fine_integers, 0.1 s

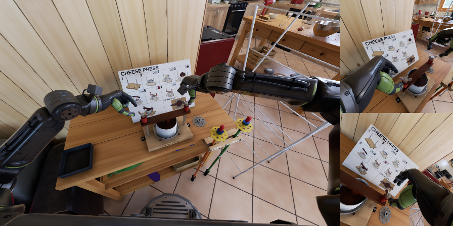R 518 -59 243, 19 6 -98, 90 38 20, 47, tips 15 16 124, 24 78 125, 7 78 126, -10 40 66, -21 39 60. L 439 166 235, 8 -60 -80, -100 -2 -9, 19, tips 15 -23 124, 15 -71 126, 6 -43 74, -10 -41 65, -21 -39 59. Base. Head 2 49. Camera 100 4 604, 66 2 -75, 3 -100 0
51810,-5925,24258,16686,24979,2412,4691,1538,1576,12443,2390,7767,12515,681,7767,12551,-972,4030,6614,-2134,3862,5998,43852,16625,23529,18714,-18884,7146,1920,1538,-2299,12423,1529,-7115,12584,615,-4321,7351,-985,-4123,6483,-2132,-3932,5934,0,0,0,337,8520

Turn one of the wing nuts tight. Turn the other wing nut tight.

51824,-5944,24230,16688,24987,2406,4720,1543,1580,12447,2403,7797,12540,677,7761,12555,-974,4038,6624,-2113,3859,6003,44023,15959,23998,18709,-20712,6395,1925,1530,-2312,12423,1520,-7081,12578,607,-4329,7373,-984,-4025,6532,-2077,-3929,5883,5,-18,2,308,8509
